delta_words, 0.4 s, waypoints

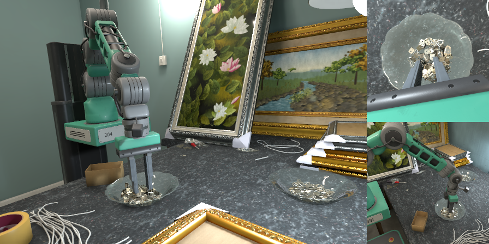R -132 267 607, 0 100 0, -89 0 -45, 28. Camera 304, -1 16 99, 100 7 0

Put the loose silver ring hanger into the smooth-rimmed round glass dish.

R right 13 up 26 away 47 ccw 7
